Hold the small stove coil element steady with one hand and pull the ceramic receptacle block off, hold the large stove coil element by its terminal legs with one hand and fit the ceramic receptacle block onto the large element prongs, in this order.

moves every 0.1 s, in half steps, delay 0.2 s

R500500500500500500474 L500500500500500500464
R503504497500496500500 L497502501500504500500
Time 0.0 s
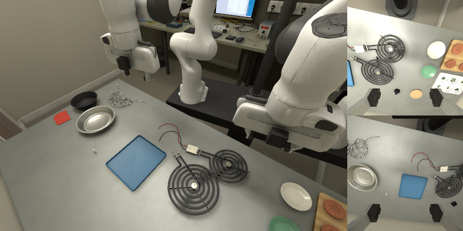C545 R459578381500600500587500451080e530504475 L555593314500600500587500451080e658503362

R509510493497490501500 L494508504497508501500
R516520487495482502500 L488514508497514503500
R523528482492474503500 L483520515497524503500
R529534478490470504500 L480524516494528504500
R531536478490470504500 L480526517494528504500
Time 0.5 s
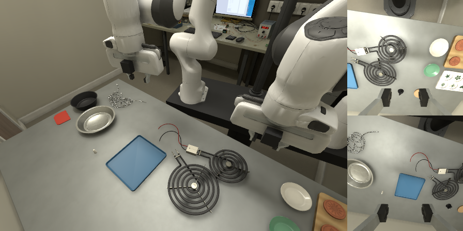C545 R462582378499600497593500464054e529505476 L552596316498600498581500441044e656503362

R531536478490468502500 L480526517496528505500
R529538478488468502500 L479528515496528505500
R529538478488468502500 L480526516495528507500
R529536478489468500500 L480526517495528507500
R529536478489470500500 L480526516495528507500
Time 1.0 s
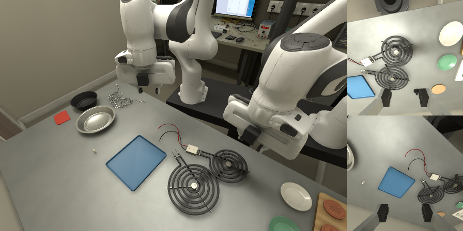C545 R471592371499599487600500494054e526504478 L547604321493600495561500421044e652504361

R531538478487470499500 L480526516497528507500
R531538478488468497500 L480526517497528507500
R529538478490468498500 L479530515498528506500
R531538478490468498500 L480528517498528506500
R532538476489468495500 L480526517497528507500
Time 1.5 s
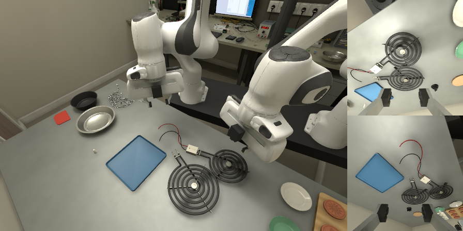C545 R478601366505597478598500522054e521503475 L541610325486599494539500408044e649506360

R529540478490470493500 L478528517499528508500
R531538478491470496500 L479530515500526506500
R533538479491468496500 L480528516499526508500
R531540478490468493500 L480528517499528508500
R531540478492470492500 L480530517501528507500
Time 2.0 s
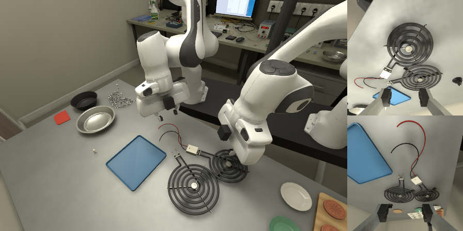C545 R487612359516595473586500551054e512502467 L535618329479598497513500401044e642508357

R531542478492470492500 L479532515501528507500
R531542478492468492500 L480532517501528507500
R530544480492468492500 L480534517501528507500
R531544478492468492500 L480536517501528507500
R531546478495470491500 L480536517501526507500
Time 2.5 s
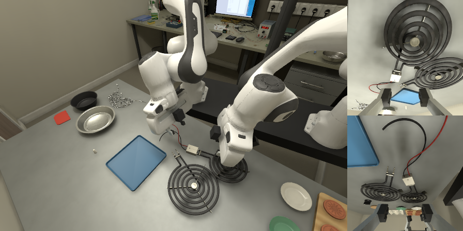C545 R497625353533591473563500577054e509502447 L529628335472596506482500402044e634513352

R527546481495472491500 L480536516501524507500
R524544484494476493500 L486536513501522507500
R517536490498482495500 L490530509502514505500
R509526495499490497500 L496524505501508503500
R503514499 L497514503
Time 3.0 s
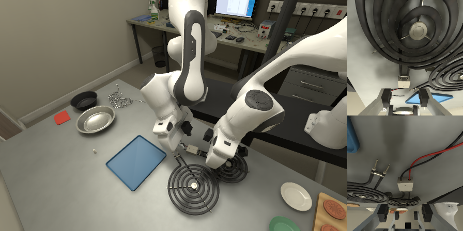C545 R503637348544587478543500590054e514505431 L525637338469594513461500408044e629519346

L499506502
R500500500
L500500500
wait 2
R500502500
R503508497 L497506501
R509516495 L492516503
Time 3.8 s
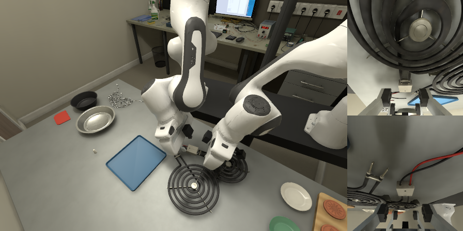C545 R504639348545587479541501591054e515507426 L524640339469594514459500409044e627521344

R511524494 L490526504
R511530494 L490532504
R508532497 L492532503
R504530500 L495530502
R503520499 L497518501
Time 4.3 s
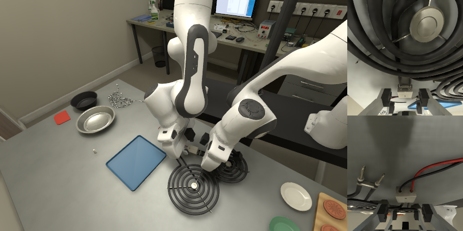C545 R506644346545587479541501591054e517509421 L522645340469594514459500409044e623524343

R503512499 L500512500
hold
hold
hold
R500500500501500498460 L500500500500500500460
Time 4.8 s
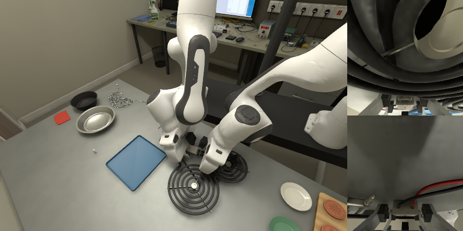C545 R507649346545587479541501591054e518512416 L521650340469594514459500409044e620527342

R500500500501500498460 L500500500500500500460
R498500499500500500460 L500500500500500500460
hold
hold
R500500500500500500464 L500500500500500500475
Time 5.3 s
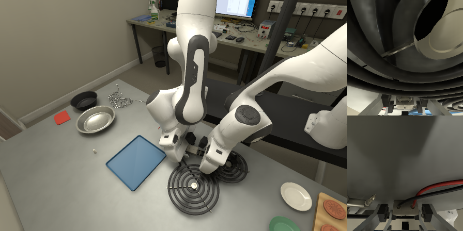C545 R507649346546587479541500591036e518512416 L521650340469594514459500409025e620527342

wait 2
R499500502
R497500503 L503500499
R494500504 L505500498
R489500506 L508500497500502500500
R483500508
R481500509501502503500 L511502494
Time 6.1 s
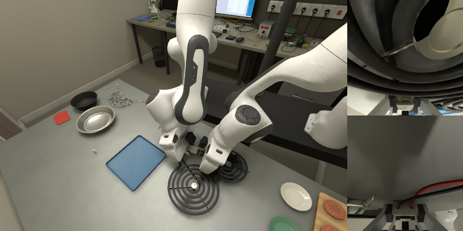C545 R507649346546586479541500591035e518512416 L521650340469594514459500409025e620527342

R476502510501504503500
R473500512 L515502491501502498500
R470500514501504503500
R472500514 L514500493
R485500509500502500500
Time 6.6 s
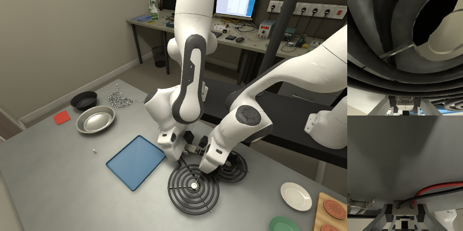C545 R504649348545587479542500591035e517512417 L522650340469594515457500410025e620527341

R491500507 L499500502500502500500
R494500504 L500500500500502500519
hold
hold
hold
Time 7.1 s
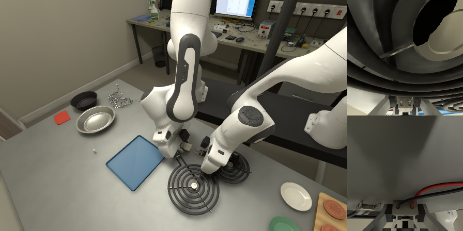C545 R501649350545587478543500590035e516511418 L523650340469594515457500410025e621527340

hold
hold
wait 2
R497484501 L498486499
R495466502500502500500 L492470499
R489446506500510500500 L478452495500506500500
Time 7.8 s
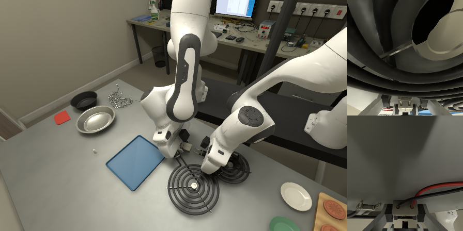C545 R501649351545587479543500590035e516511418 L523650340469594515457500410044e621527340

R481440509500520500500 L463448491500514500500
R477450512500526500500 L455456488498522499500
R478468510500530500500 L455472489500528500500
R481480509500532500500 L458484487500528500500
R481484509500530500500 L460490487500528500500
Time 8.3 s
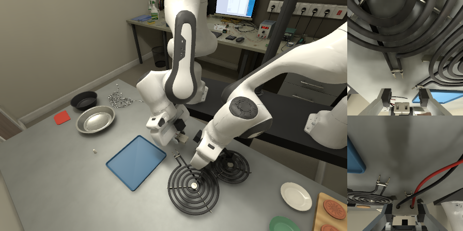C545 R496636353541587471558500582035e512505433 L515638338472594518445500416044e624525340

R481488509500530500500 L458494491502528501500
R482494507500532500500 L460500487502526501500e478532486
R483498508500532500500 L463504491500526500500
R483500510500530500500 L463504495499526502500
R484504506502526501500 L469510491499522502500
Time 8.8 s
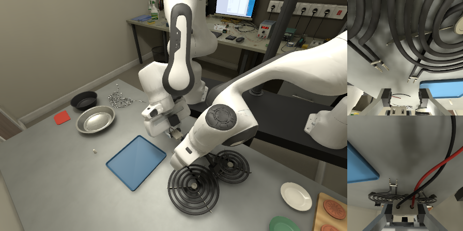C545 R491632355530586460580500559035e510503441 L503636335478594526424500435044e618533335

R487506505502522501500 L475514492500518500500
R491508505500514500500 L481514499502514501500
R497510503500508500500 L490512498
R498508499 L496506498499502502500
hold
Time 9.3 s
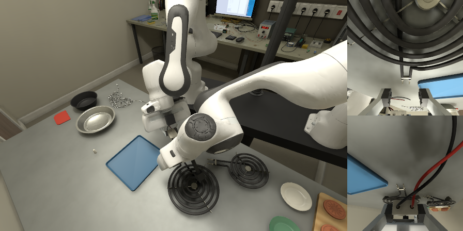C545 R487634357521587454591500542035e510503440 L496639333483594530413501450044e613543332

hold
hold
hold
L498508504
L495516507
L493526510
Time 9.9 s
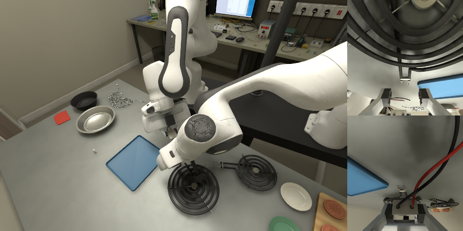C545 R487634357520587455591500541035e511503439 L496640333483594530413500450044e612543332

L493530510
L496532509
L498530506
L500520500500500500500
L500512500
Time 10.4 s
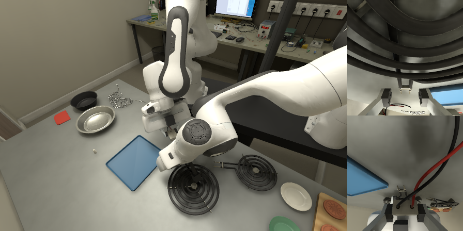C545 R487634357520587455591500541035e511503439 L495647336483594530413500450044e609548333

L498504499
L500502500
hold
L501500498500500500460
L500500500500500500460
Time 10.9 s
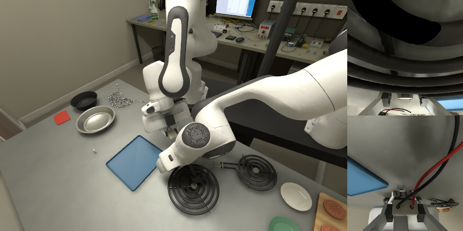C545 R487634357520587455591500541035e511503439 L494650336483594530413500450044e608550332

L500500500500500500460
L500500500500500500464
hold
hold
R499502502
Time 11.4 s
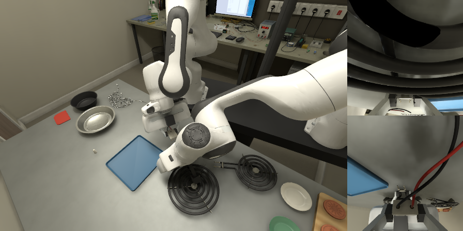C545 R487634357520587455591500541035e511503439 L494650336483594530413500450025e608549332

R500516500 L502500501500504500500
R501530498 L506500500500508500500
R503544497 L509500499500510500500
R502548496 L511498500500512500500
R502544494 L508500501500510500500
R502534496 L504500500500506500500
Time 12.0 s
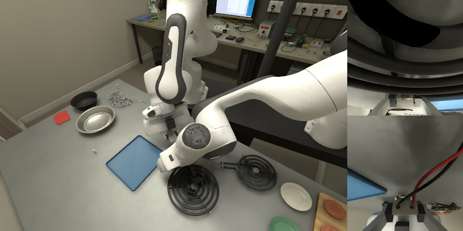C545 R488642357520587455591500541035e513507428 L496650336485594531410500456025e609549331

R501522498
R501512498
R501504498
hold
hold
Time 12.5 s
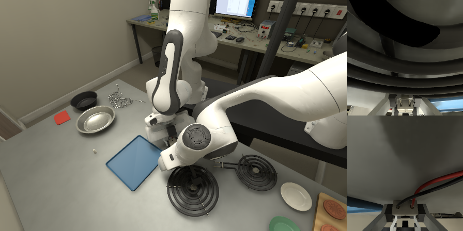C545 R488649356520587454591500541035e515509421 L497650336486594531409500460025e609549331

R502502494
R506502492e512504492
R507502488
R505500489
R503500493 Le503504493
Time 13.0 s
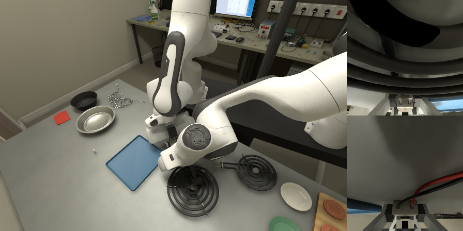C545 R489649354520587455591500541035e516510420 L497650336486594531409500459025e609549331

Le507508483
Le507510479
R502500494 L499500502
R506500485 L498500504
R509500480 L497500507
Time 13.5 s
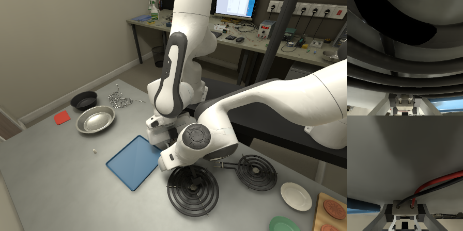C545 R489649353520587454591500541035e517510419 L497650336486594531409500459025e610550328

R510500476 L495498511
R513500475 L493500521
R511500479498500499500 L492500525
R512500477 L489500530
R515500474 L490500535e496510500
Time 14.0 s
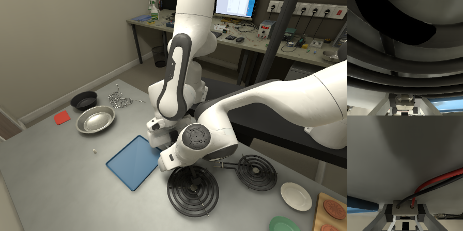C545 R490649349520587455592500540035e518511417 L496650335486594530409500459025e610551328

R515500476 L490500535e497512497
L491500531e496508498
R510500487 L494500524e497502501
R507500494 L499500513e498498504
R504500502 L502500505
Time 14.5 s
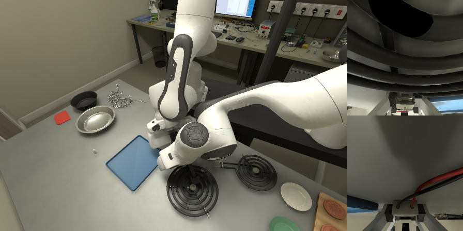C545 R491649348519587455592500540035e518512417 L496650336487594530409500459025e611552327

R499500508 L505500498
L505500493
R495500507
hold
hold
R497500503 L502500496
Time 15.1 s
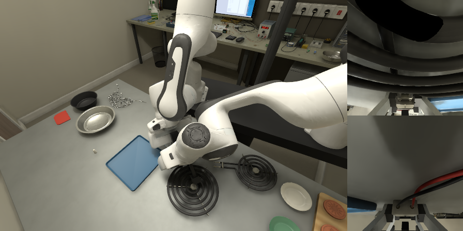C545 R491649348520586454591500540035e518511417 L497650337486594531409500459025e611551327

R498500499500500500513 L501500498500500500519
L500500500
hold
hold
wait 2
R500498500 L500498500
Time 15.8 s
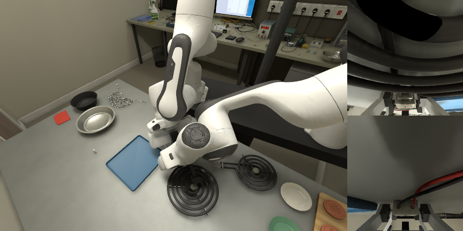C545 R491649348520586454591500541048e518511417 L496650337486594531409500459044e611551327

R500488500 L500488500
R499472502 L501472498
R498452506 L503450493
R495436511 L505436489
R492432518 L506430481
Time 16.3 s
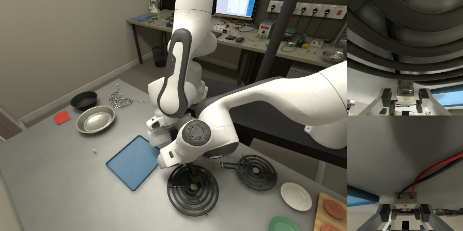C545 R491645349520586454591500541048e517510420 L497645336486594531409500459044e612550327

R491436522 L509434478
R490444524 L511444474
R491456522 L510456476
R493472517 L508472482
R496484509 L505482489
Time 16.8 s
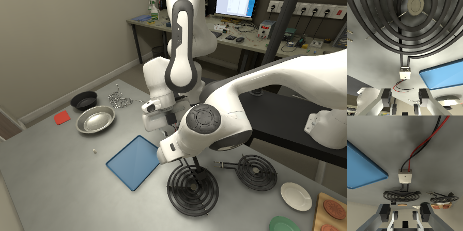C545 R489628354520586454591500540048e510502443 L499628331486594531409500459044e618540327

R498492506 L502494496
L499498497
L501500498
hold
hold
L509502499500494500500
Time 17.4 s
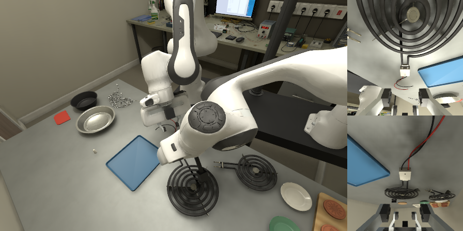C545 R488624356520586454591500541048e508502451 L500625329486594531409500459044e620538326

L522504499500486500500
L538506497500476500500
L548510499500470500500
L555510499500466500500
L555512499500464500500
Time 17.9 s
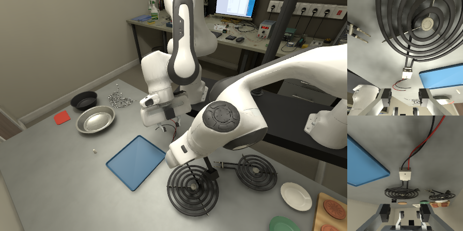C545 R488624356520586454591500541048e508502451 L508626328481594528417500444044e625531327

L555512497500464500500
L555514497501466498500
L555514497501466498500
L554514497500466500500
L554516497500466500500
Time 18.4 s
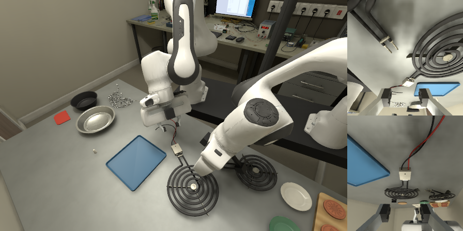C545 R488624356521586454591500541048e508502451 L522629328473594521439500421044e633522332

L555518497501466498500
L555520499501466498500
L553520498498468499500
L546524498498472499500
L538524499501476498500
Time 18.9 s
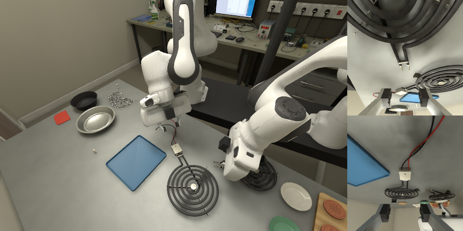C545 R488624356520586454591500541048e508502451 L537634327467594511469500405044e639515338

L526522500501484498500
L513518499
L504510500500498500500
L503504499
hold
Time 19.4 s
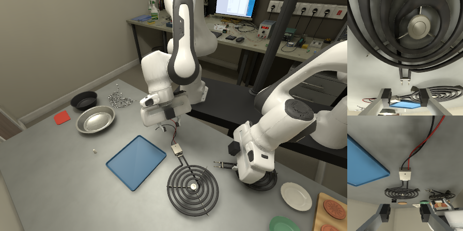C545 R488624356520586454591500540048e508502451 L545640326466594505485500401044e639514341

hold
L497508501
L492516503
L490526504
L490532502
L493532501
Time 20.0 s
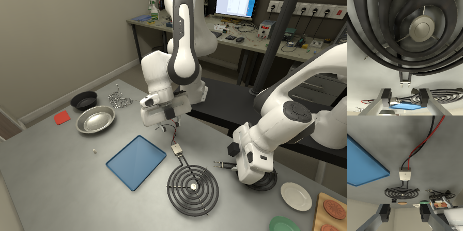C545 R488624356520586454591500540048e508502451 L544641327466594505485500401044e637516341

L496528500
L497518501
L497512501
hold
hold
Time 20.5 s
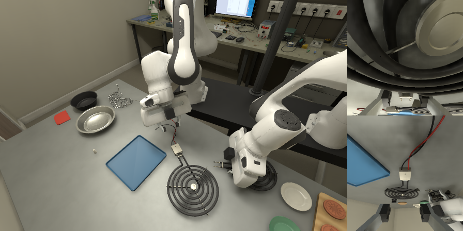C545 R488624356520586454591500540048e508502451 L542649327466594505485500401044e630521338

hold
L500500500500500500460
L500500500500500500460
L502500501500500500460
hold
hold
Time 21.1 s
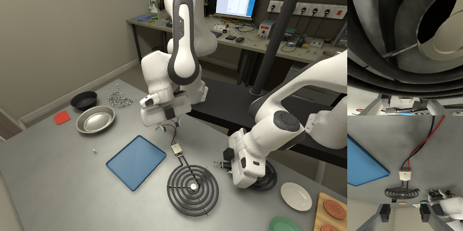C545 R488624356520586454591500540048e508502451 L542650327466594505485500401044e630521338

L498500499500500500474
hold
hold
L497500503
L488500508500504500500
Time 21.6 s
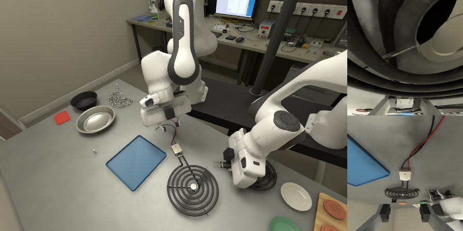C545 R488624356520586454591500540048e508502451 L542650327466594505485500401025e630521338

L479500515500508500500
L470500520498512499500
L465500522500514500500
L468500519500512500500
L477498514500508500500
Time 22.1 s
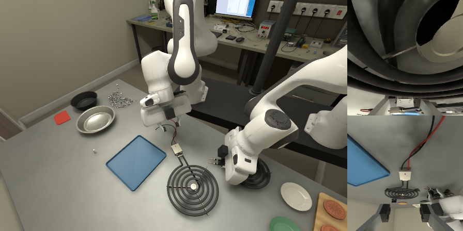C545 R488624356520586454591500540048e508502451 L537650331467594507478500402025e628522338

L485498511500504500500
L492500503500502500500
hold
hold
hold
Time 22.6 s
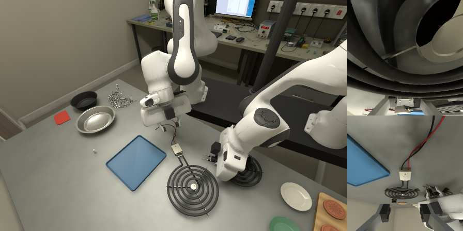C545 R488624356520586454591500540048e508502451 L532650333467594510472500404025e626524338

L500500500500500500523
hold
hold
hold
hold
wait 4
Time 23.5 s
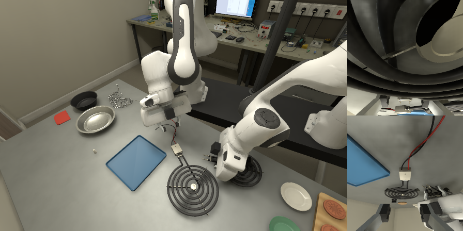C545 R488624356520586454591500540048e508502451 L532650333467594510472500404048e626524338

hold
L500498500
L500488500
L502474501
L503456499
L504442500
L509434499
L512436497
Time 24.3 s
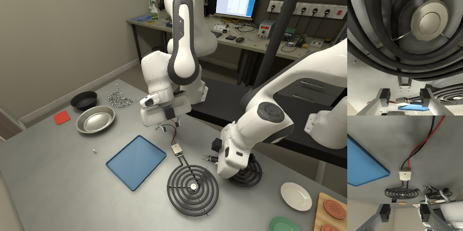C545 R488624356520586454591500541048e508502451 L532641333467594509473500404048e631519340

L513446495
L515458495
L512472497
L508484497
L503494499
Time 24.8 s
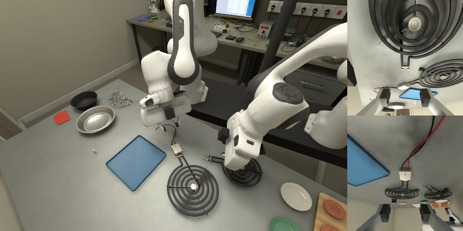C545 R488624356520586454591500541048e508502451 L536627332467594509473500404048e640512345

L501496498
hold
L500500500
hold
hold
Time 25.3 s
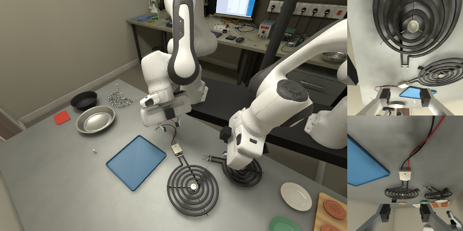C545 R488624356520586454591500541048e508502451 L536626332467594510472500404048e642511346

hold
hold
hold
hold
hold
